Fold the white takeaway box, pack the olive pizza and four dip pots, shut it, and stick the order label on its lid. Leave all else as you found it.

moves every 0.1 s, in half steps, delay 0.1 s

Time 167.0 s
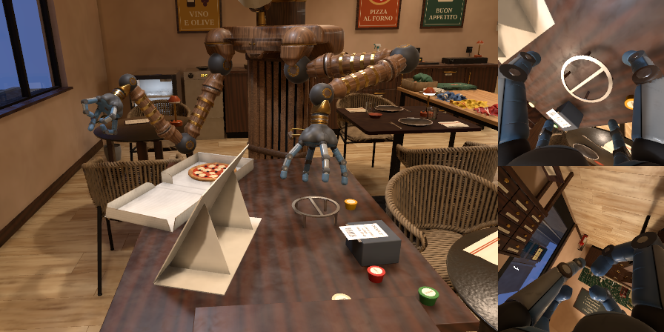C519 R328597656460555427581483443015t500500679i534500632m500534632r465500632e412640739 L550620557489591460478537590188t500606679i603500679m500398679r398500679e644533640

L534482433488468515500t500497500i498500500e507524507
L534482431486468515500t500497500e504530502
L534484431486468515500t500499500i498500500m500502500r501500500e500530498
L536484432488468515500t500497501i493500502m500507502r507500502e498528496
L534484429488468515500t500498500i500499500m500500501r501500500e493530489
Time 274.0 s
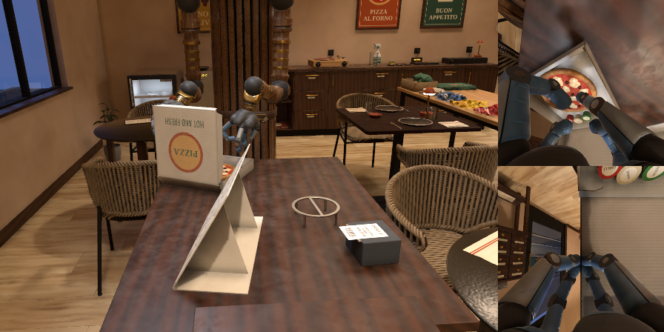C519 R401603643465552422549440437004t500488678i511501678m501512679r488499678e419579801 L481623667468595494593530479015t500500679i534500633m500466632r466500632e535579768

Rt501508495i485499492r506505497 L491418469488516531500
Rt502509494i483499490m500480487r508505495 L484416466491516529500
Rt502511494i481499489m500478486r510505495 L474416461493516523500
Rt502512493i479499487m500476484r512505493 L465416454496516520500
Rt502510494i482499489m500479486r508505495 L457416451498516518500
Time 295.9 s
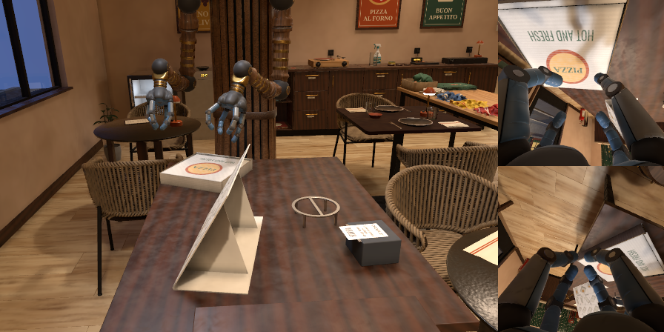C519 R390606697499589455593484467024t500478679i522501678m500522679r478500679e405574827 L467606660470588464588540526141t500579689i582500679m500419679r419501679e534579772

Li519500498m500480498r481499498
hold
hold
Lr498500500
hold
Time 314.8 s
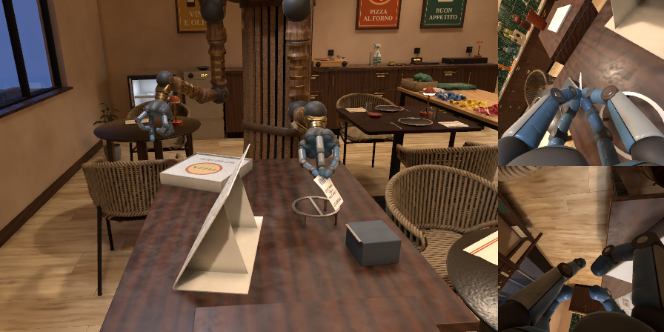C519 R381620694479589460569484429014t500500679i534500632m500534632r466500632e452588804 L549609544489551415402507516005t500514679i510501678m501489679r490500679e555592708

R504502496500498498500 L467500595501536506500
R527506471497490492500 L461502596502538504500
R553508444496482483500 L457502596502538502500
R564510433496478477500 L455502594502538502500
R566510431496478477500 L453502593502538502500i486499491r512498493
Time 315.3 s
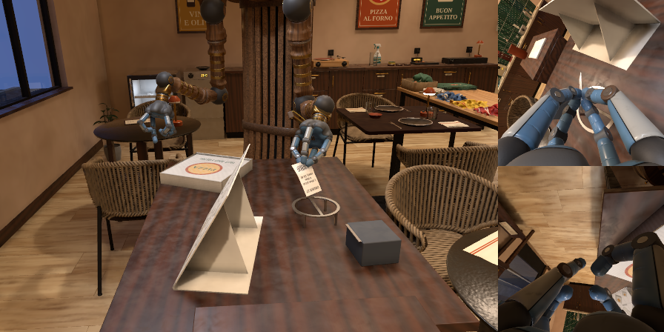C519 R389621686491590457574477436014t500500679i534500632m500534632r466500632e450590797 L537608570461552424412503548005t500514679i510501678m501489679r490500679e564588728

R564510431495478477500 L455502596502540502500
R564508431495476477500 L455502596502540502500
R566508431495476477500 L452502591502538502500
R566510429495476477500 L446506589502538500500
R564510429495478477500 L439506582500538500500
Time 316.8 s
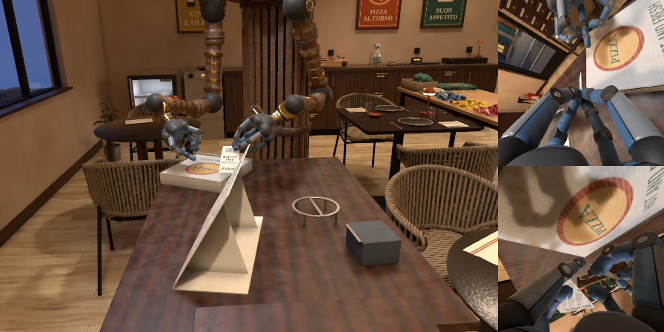C519 R435626640556573461573434481014t500500679i534500632m500534632r466500632e446591756 L477613630418555486491513599005t500513678i510501678m501489679r490500679e582582731

L420510553494530495500t499493496i485499491m499515491r511497494
L450504533496520498500t499493496
L485500512t499493496
L500500502t499495497i486499492m499513493r509497495
Lt499496498i488499493m499511494r507498496
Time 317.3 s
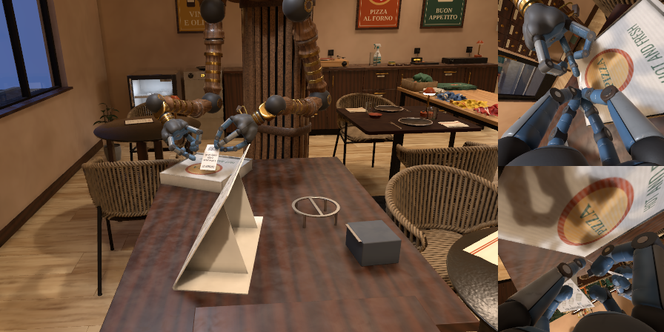C519 R435626640556573461573434481014t500500679i534500632m500534632r466500632e446591756 L462614639418557499509515598005t500513678i510501678m501489679r490500679e579585725

Lt499496498
Lt499496498r508498496
R519510492 L504516504498500502500t499495497i491499495r510498494
R549524475 L505542507493502505500
R570536464 L510558515491502505500
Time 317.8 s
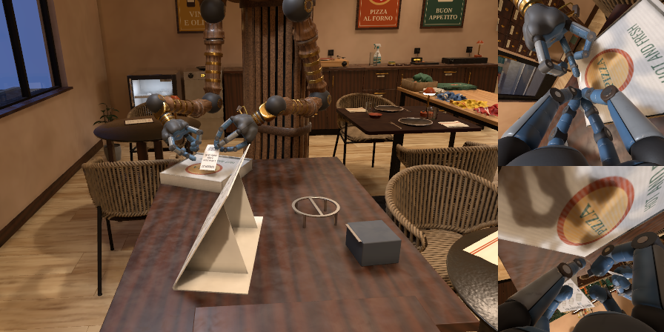C519 R437628638556573461573434481014t500500679i534500632m500534632r466500632e447591756 L463616639417556499510517598005t500513679i510501678m501488680r490500679e580584726

R575542460 L517556526
R557536472 L521548532t499494496i489499493m499513492r511498493
R527518489 L515540528502498498500t499495497i490499494m499512493r510498494
L505534523504500498500t500493496i488501493m498515492r512500493
Ri500503501 L500528514504500498500t500492496i487503493m499516491r513500493
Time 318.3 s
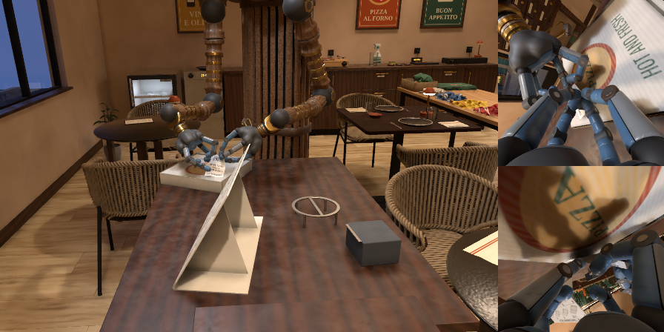C519 R451635631556573462573434481014t500500679i534497631m500534632r466500632e448591755 L467629645417555497509519598007t500514678i510498678m501487680r490501679e585581732

R502506498i500502501 L499518506502500498500t500492496i487500493m500516491r513500493
R504516500 Lt500495497i491500495m500511494r509499495
R506524501 L502502500500500498500
R506526499
R504520498
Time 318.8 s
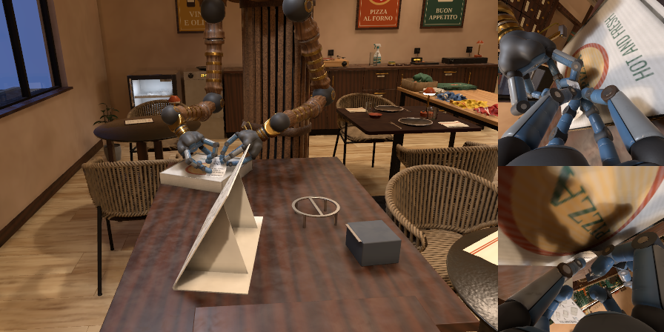C519 R452639631556573461573434481014t500500679i534501632m500534632r466500632e448591755 L467632646417556498509517598005t500513678i510500678m500488680r491501678e585581732

R504510500i500499500
Rt500497502
R502504502t500496502
Rt500495503
Rt500494503 Lt500497499i495500498m500506497r505499498
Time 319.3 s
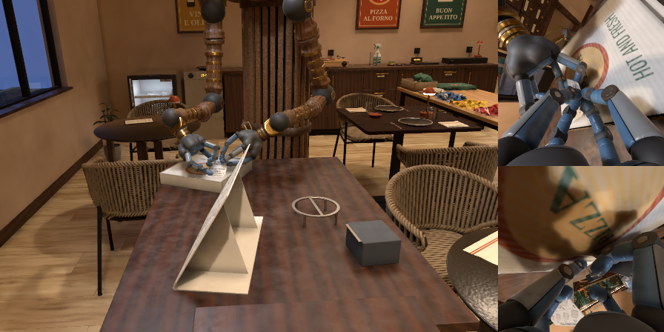C519 R452640630556573461573434481011t500504677i534500632m500534632r466500632e448591755 L467632646417556498509517598005t500514678i510500678m500488680r490501678e585581732

Rt500493504 L502500502t500499500i499500500m500501500r501500500
L502498504t500501500i501500500m500499500r499500500
Rt500492504 Lt500502499i502500499m500499499r498500499
L502498504t500503499i502500499m500498499r497500499
Rt500491504 Lt500504500i503500499m500498499r497500500
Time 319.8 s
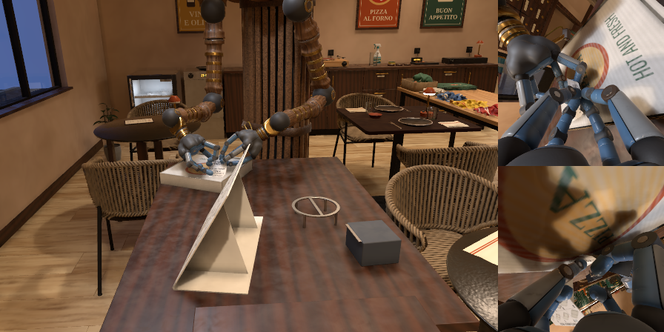C519 R452640630556573461572434481012t500503677i534500632m500534632r466500632e448591755 L467632646417556498509517598008t500514678i512500678m500486680r489501678e585581732

Rt500491505 L503496506t500510501i510500500m500490499r487499500
Rt500490505 Lt500516502i515500501m500486500r479499501
L505496507t500521502i517500501m500484500r473497500
Rt500489505 L506496505t500524503r472495502
L505492507t500507501r480495501
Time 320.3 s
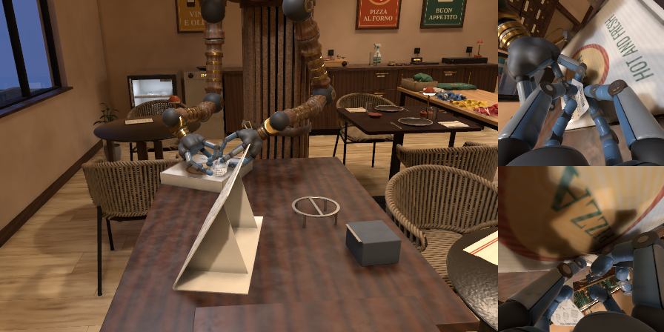C519 R452640630556573461572434481013t500501678i535500632m500534632r466500632e448591755 L468631647417556498509517598040t500532678i527500678m500472679r470502677e586580733

L507482513t500497500
Rt500491505 L510476517502500500500r495498501
Rt500490506 L512474519502500498500t500496500r502501501
Rt500491505 L510480515502500498500r507503500
Rt500489506 L507490509502500498500r510504499
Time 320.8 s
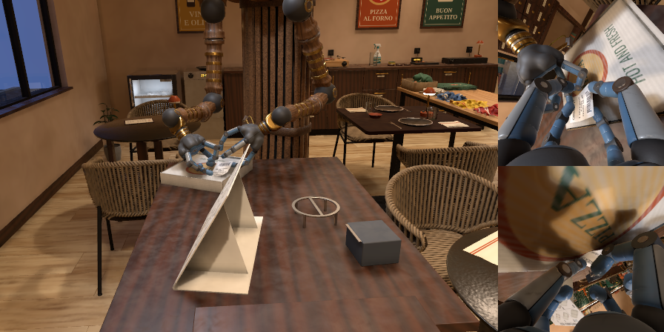C519 R452640630556573461572434481012t500502677i535500632m500534632r466500632e448591755 L469626651417556499509516598044t500532679i531500679m500468679r453495680e588578736

Rt500488506 Lr512504499
Rt500487507 Lr512505498
Lr512506498
Rt500486507 Lr511506498
Lr509507498
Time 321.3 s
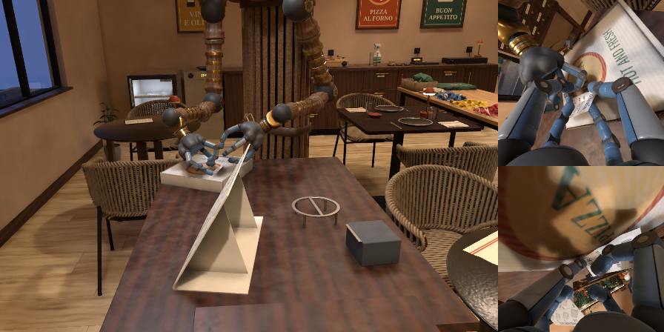C519 R452640630556573461572434481012t500502678i535500632m500534632r466500632e448591755 L470625651418557499510515598044t500532679i531500679m500468679r465497680e589578736

Rt500485507 Lr508506497
Rt500487506 Lr507506497
hold
R502508504t500485507 L502502502r506506497
R505508511t500484507 L506506503r505505497
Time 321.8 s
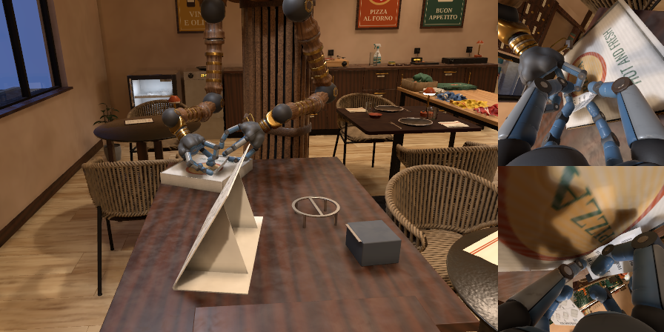C519 R452640630556573461572434481012t500502678i535500632m500534632r466500632e448591756 L470625651418557499510516598044t500532679i531500679m500468679r469500679e588578736

R508508517t500484507 L510510503
R510508521t500484507 L512512501r503503498
R512508521t500485507 L512512501r499499500
R512510521 L512512501r496496502
R512510521 L514510502r495496502
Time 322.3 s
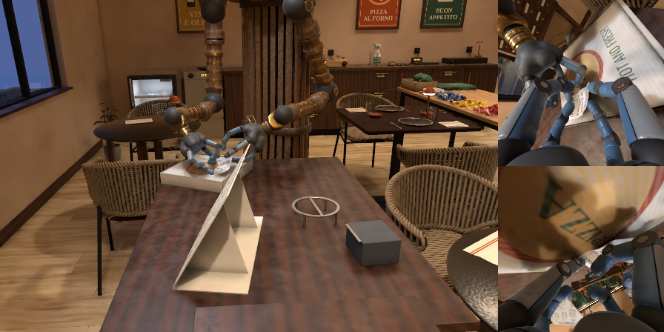C519 R454639634556573460573434481016t500499679i535500632m500534632r466500632e449592761 L472627651418557499510515598044t500532679i531500679m500468679r472503677e590577737

R512510521 L514506502
R512510521t500487506 L516504502
R511510523 L516504500
R512510521 L514504500
Rt500488505
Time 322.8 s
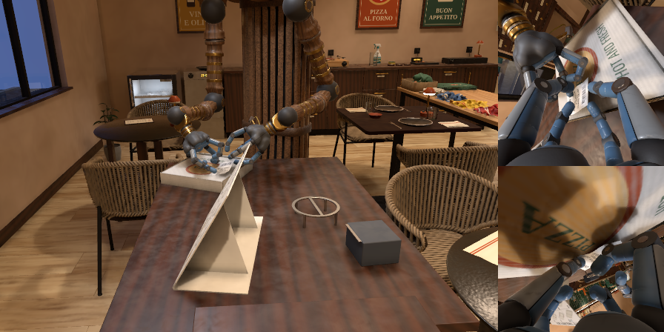C519 R457639639556573460573434481016t500498679i535500632m500534632r466500632e449593766 L477629651418557499509515598044t500532679i531500679m500468679r468500679e591576738

hold
Rt500489505
hold
hold
hold
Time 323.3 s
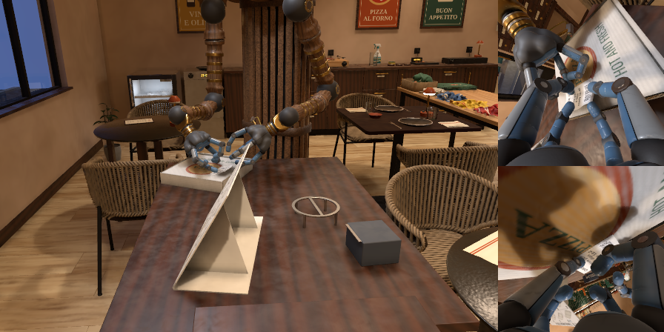C519 R457639639556573460573434481017t500498679i535500632m500534632r466500632e449593766 L477629651418557499510515598044t500532679i531500679m500468679r468500679e591576738

hold
Rt500490505
hold
hold
Rt500491505
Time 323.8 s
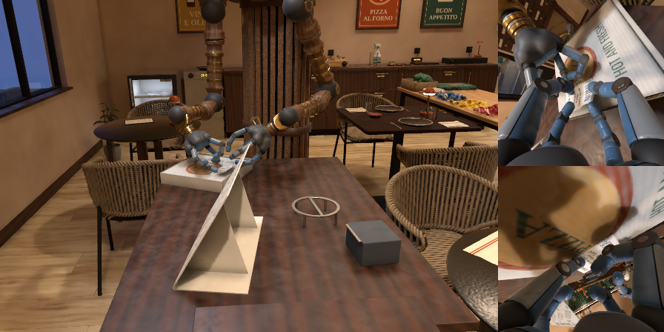C519 R457639639556573460573434481016t500498679i535500632m500534632r466500632e449593766 L477629651418557499510515598044t500532679i531500679m500468679r468500679e591576738

hold
Rt500492504
Rt500491504
R503510506 L504502500
R508508515 L512502501
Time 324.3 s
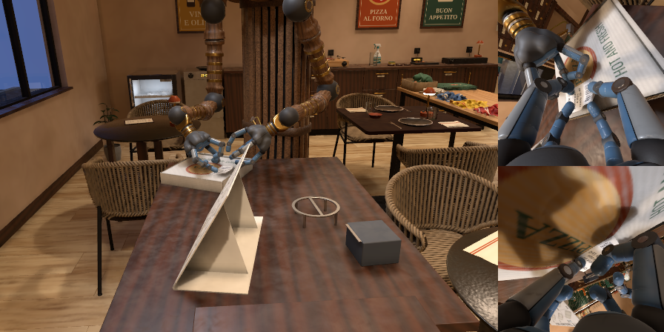C519 R457639639556573460572434481015t500500679i535500632m500534632r466500632e449593766 L477629651418557499510515598044t500532679i531500679m500468679r468500679e591576738

R512508521 L520502502
R513508524 L524502505
R514508522 L524502503
R512508521 L522500500
R512508521 L528494497e518490504
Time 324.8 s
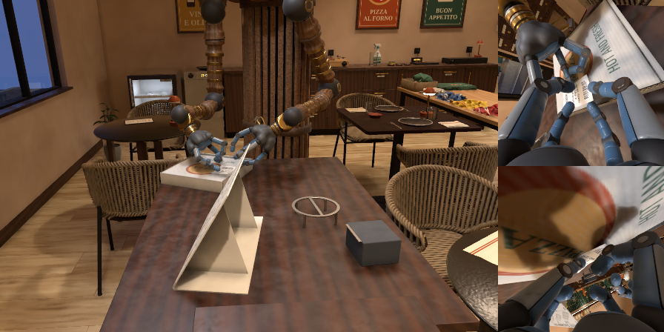C519 R460640644556573461573434481015t500500679i535500632m500534632r466500632e449593772 L483629652418557499509515598044t500532679i531500679m500468679r468500679e594573740

R511508523 L549482489
R513508524 L567468479500496500500
R513508524 L568458471500488500500
R512508521 L562454469500480500500
R512510521e491498523 L556450464500474502500
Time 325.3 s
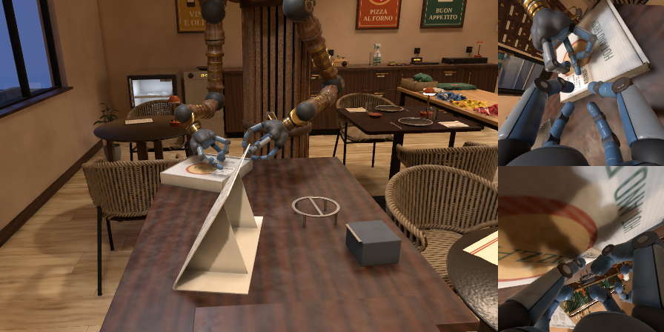C519 R463640649556573460573434481015t500500679i535500632m500534632r466500632e449593778 L498620646418557494503515599044t500532679i532500679m500468679r468500679e598569746

R512510521 L555450462500470500500
R511508523 L553450462500468500500
R510508521 L553450462500470500500
R507508513 L552450464498470500500
L544458469498474502500
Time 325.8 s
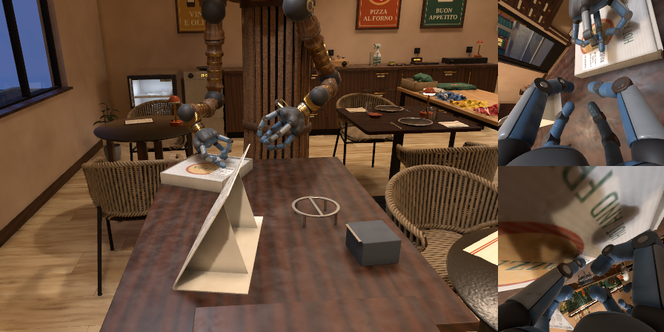C519 R465640654556573460573434481015t500500679i535500632m500534632r466500632e448592783 L513606635423557472476515596044t500532679i532500679m500468679r468500679e595564756

L522478482500486502500
hold
hold
hold
R502494500
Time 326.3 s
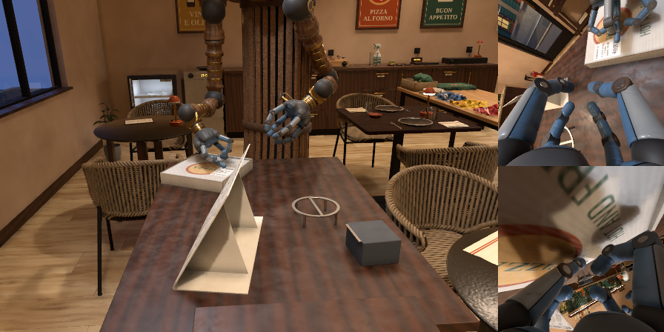C519 R465640654556573461572434481015t500500679i535500632m500534632r466500632e448592783 L518601632426557465467515593044t500532679i532500679m500468679r468500679e593564758

R503480494
R501480474
R499486454t500501499
R496490445t500507496
R496494445t500508496
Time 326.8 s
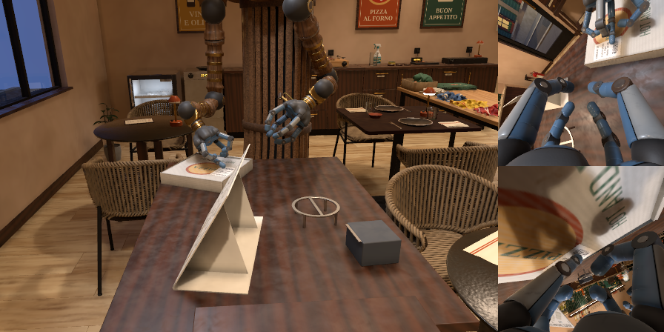C519 R465636647556573461573434481022t500493682i535500632m500534632r466500632e449593774 L518601632426557465467515593044t500532679i532500679m500468679r468500679e593564758

R496500447
R496506447
R496510447
R497512451
R497514472
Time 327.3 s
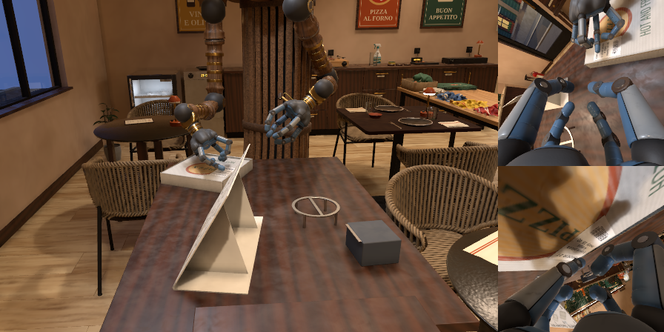C519 R465637632556573461572434481015t500499679i535500632m500534632r466500632e450592759 L518601632426557465467515593044t500532679i532500679m500468679r468500679e593564758

R499516492
R500518502
R502516504
R505510513
R509508523
